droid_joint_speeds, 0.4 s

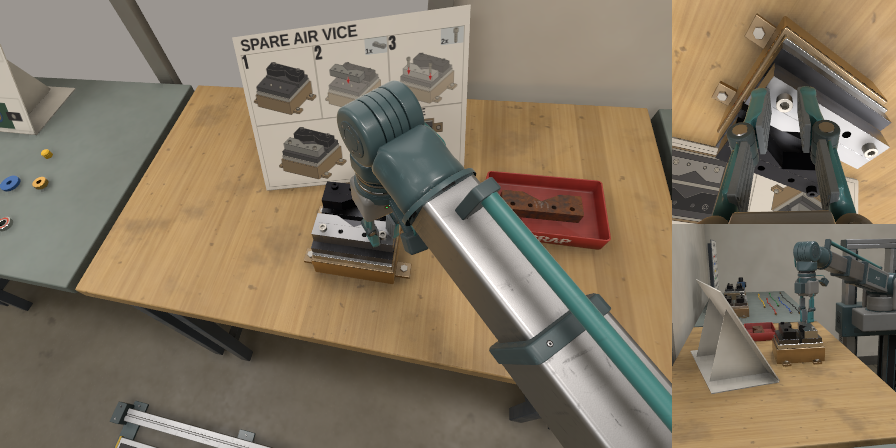R joints 44 104 123 123 0 -104 8, 542 -477 123, 0 0 -100, 79 61 0, 21. Torso joints 549. Base. Camera 480 -184 638, 23 -48 -84, -96 -24 -12

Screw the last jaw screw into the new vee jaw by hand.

[0.00, 0.00, 0.000, 0.000, 0.00, 0.00, -1.94, 0.78, 0.000, 0.000, 0.000, 0.000]
